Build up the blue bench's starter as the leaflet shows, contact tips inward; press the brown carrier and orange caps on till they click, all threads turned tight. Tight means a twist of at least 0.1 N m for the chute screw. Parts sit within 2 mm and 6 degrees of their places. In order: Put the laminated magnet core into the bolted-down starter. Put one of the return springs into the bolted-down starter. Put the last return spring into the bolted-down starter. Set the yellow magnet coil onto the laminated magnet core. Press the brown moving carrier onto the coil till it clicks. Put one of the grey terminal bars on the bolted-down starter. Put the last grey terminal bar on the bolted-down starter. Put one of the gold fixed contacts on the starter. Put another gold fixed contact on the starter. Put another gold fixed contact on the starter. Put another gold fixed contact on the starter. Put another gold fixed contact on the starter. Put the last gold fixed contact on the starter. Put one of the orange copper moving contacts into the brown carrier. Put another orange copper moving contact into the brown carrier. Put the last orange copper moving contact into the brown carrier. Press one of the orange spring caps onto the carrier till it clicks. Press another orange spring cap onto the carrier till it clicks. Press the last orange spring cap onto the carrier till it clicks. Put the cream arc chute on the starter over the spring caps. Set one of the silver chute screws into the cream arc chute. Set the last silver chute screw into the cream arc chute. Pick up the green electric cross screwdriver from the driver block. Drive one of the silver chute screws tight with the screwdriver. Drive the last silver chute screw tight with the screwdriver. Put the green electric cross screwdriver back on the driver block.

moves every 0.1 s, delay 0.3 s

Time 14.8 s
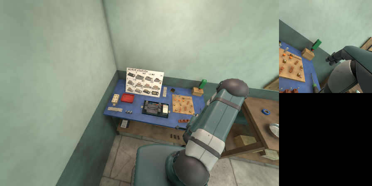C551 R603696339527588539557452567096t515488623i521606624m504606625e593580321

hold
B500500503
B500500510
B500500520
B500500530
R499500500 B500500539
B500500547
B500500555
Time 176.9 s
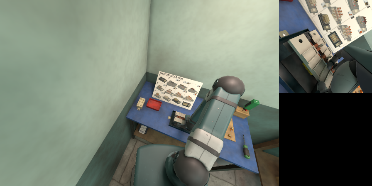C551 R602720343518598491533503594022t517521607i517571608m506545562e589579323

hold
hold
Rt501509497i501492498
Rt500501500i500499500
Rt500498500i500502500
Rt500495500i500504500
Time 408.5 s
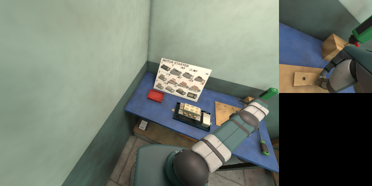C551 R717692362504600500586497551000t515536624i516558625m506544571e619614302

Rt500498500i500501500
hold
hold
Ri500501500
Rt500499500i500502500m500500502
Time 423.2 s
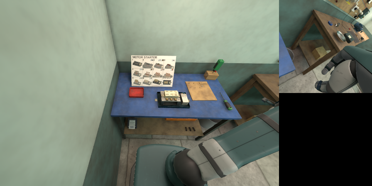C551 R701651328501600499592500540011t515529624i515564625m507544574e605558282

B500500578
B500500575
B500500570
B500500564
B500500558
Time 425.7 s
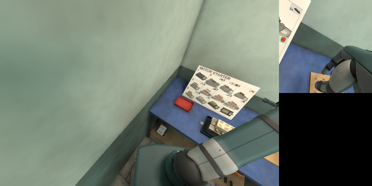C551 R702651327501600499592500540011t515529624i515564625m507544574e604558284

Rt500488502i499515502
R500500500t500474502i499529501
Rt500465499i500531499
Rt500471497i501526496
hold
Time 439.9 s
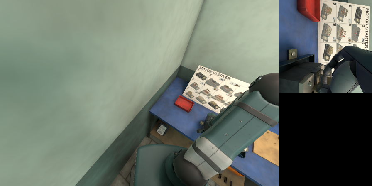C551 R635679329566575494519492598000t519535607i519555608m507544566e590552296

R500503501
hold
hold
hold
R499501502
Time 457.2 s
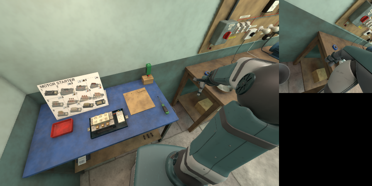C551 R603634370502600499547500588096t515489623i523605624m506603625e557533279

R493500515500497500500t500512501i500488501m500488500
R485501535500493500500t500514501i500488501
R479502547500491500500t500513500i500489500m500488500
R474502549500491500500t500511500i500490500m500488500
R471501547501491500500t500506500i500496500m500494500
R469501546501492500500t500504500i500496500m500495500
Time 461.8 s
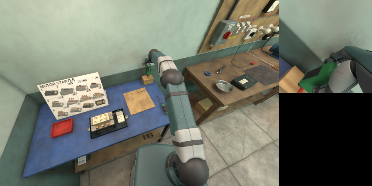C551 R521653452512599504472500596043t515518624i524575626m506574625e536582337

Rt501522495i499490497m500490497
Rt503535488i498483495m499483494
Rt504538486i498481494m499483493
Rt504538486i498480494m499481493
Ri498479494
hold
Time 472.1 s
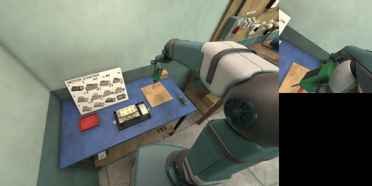C551 R529606384502600500487500599036t515521624i523572625m506572625e545530270

R501499500
hold
hold
R500498499
hold
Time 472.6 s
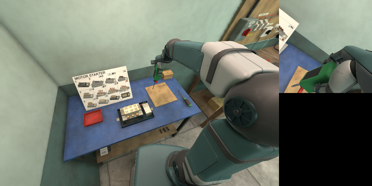C551 R530606384502600500487500599036t515521624i523572625m506572625e544530271

hold
hold
R490497494500496499500
R479497487500492498500
R472508481501490498500
R469521479501488498500
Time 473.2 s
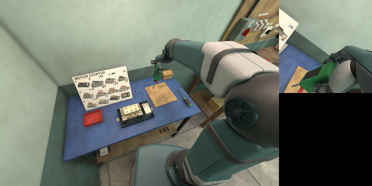C551 R530606384502600500487500599036t515521624i523572625m506572625e544530270

R468527477500487497500t502537486
R469527476500487497500
R470527475501488498500
R470528474501488498500
R471528472501487497500
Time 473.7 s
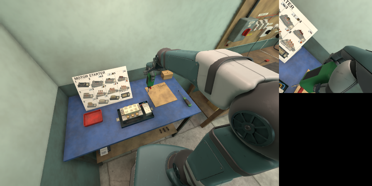C551 R516613374507600502468500595036t515521624i523572625m506572625e544530266

R474526474501488497500
R483520483500493499500
R493512493
R498505499500499500500
R499501499
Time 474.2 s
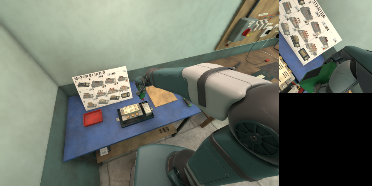C551 R502629361511599506447501585036t514521624i523571625m506572625e543530265

hold
hold
R500501500
R499503500
R499503500
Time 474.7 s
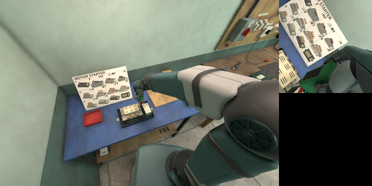C551 R500633359512599507444501583036t514521624i523572625m506572625e542530267

R500502500
R501502500
R501503500
R500503500
R500503499t504538486
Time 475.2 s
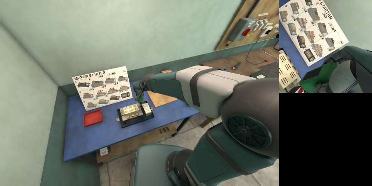C551 R500634359511599507444501583036t514521624i523572625m506572625e542530268

R500505499
R500506500
R500507500500500500500
hold
hold
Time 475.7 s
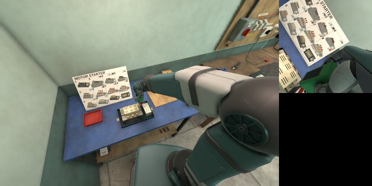C551 R500635359511599507444500583036t514521624i523571625m506572625e541530269

R501507499t507538486
hold
hold
hold
hold
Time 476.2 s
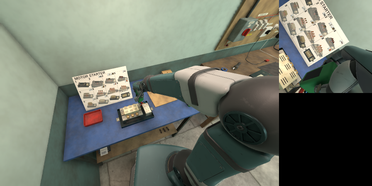C551 R499635360511599508444500583036t513521624i523571625m506572625e541530269

hold
hold
hold
hold
hold
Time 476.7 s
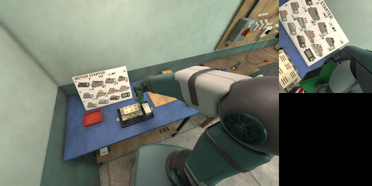C551 R500635359511599507444500583036t514521624i523571625m506572625e541530269

Rt507538486
hold
R500505500
hold
hold
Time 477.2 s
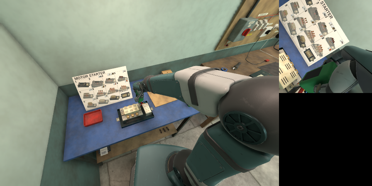C551 R500636359511599507444500583036t514521624i523571625m506572625e541530269

hold
hold
hold
hold
hold
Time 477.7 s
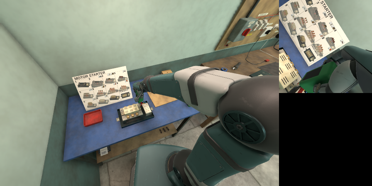C551 R500636359511599507444500583036t515521624i523571625m506572625e541530269

hold
hold
hold
hold
hold
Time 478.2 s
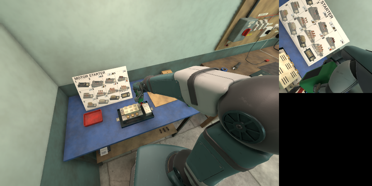C551 R500636359511599507444500583036t515521624i523571625m506572625e541530269

R500504500
hold
hold
hold
hold
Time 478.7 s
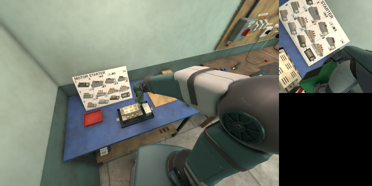C551 R500636359511599507444500583036t515521624i523571625m506572625e541530269

R501504500
hold
R502504500t513539485i497481494
hold
Rt521539485i497484495m498479493
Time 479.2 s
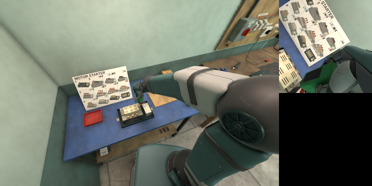C551 R499636359511599508444500583035t510521624i524570625m507573625e541530269

R505503502499502500500t524540485
hold
R506502502t526540485
R506499502
R506497501t527541484
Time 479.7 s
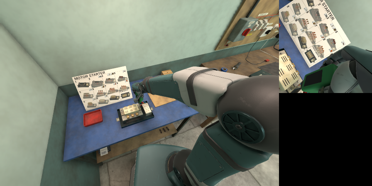C551 R498637359511599508443499582034t503521623i523567625m508573625e541530269

R502496500501497498500
R499497498502492495500
R497496496502490494500
R497496496503490494500
R497495496503491495500t521541483i497481494
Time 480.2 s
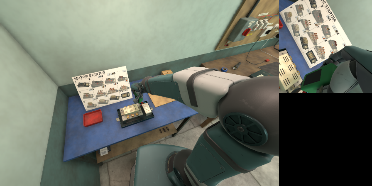C551 R497636357513599510438501579035t507520624i524568625m508573625e541530268

R498494495503492496500
R498494496503493497500
R499493496502495498500
R501493498501498499500
Rt504538486i498480494m498480492
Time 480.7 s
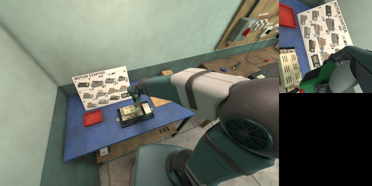C551 R494636354521596518424505564036t514521624i524570626m507573626e541530267

hold
hold
R502492500501500500500
R501492499502498499500
R500494497502497498500
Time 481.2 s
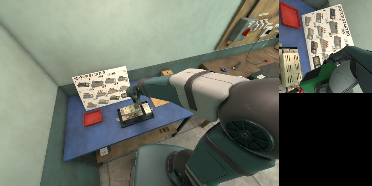C551 R493637354522595519421506561036t513521624i524571626m507573626e541530267

R499499498501496498500
R499500499
hold
hold
hold
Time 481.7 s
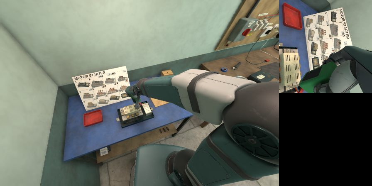C551 R492635353523594523418506557036t514521624i524571626m506572625e542530266

R505498504498507503500
R510496508497514506500
R512495510496516507500
R512495510496516507500
R512496510497516508500
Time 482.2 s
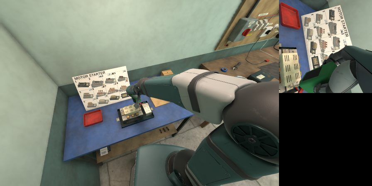C551 R494634354522596519422505563036t514521624i524571626m506572625e542530266

R511494509497515507500
R509481506498510505500
R504467502499504502500
R494461499500499500500
R483465496500496500500
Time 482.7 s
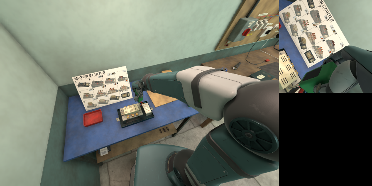C551 R499632358512599507443501582036t514521624i524571626m506572625e542530267

R470479493500492500500
R460492489500490500500
R455498486500489500500
R455501483500488500500
R457507481500489500500
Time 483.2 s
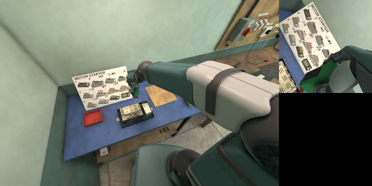C551 R490616357511599508437500578036t514521624i524571626m506572625e545529261

R461516481500490501500
R472529486500493501500
R484537491
R493529495
R498516497500499500500
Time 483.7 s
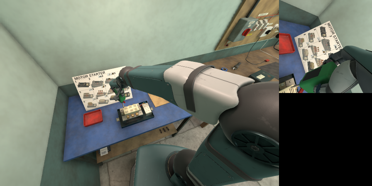C551 R469621349509599510423500564036t514521624i524571626m506572625e540530266

R500506497
hold
hold
hold
R500501500500501501500t504538485i497480493m500482493
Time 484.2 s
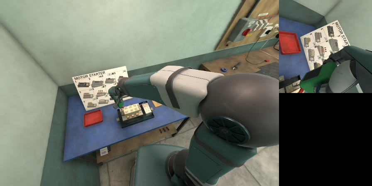C551 R466632347509599510422501563036t514521624i524571626m506572625e535531271

R500503500
R500504500
R500503500
R500502500
R500502500
R500503500
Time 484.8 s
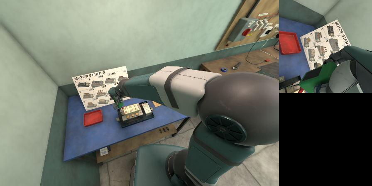C551 R466634347508599510423500563036t514521624i523571625m507572625e534531272

R500505500
R501506500500500500500
R501508499
hold
hold
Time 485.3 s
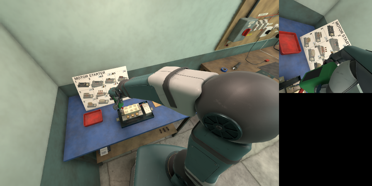C551 R465635347508599510423499563036t512521624i523570625m507572625e534531273

R501508500
hold
Rt509538487i498482495
hold
hold
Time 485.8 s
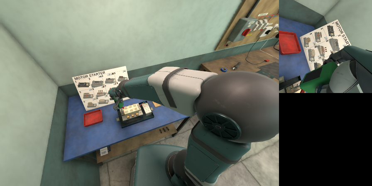C551 R465635348507599511422499563035t510521623i523570625m508572625e533531273

hold
hold
Rt509538486
hold
hold
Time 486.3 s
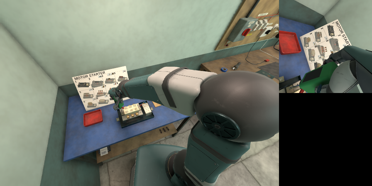C551 R465635348507599510422499563036t511521624i524570625m508572625e533531273

hold
hold
hold
R501506499
hold
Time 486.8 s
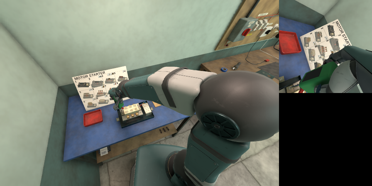C551 R465635348508599510422499563036t513521624i524570625m508572625e533531273

hold
hold
hold
hold
hold
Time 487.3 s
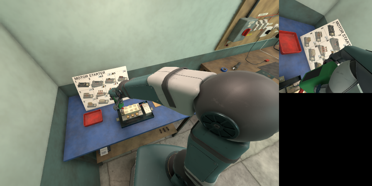C551 R465636347508599510422499563036t514521624i524571625m508572625e533531273

hold
hold
hold
hold
hold
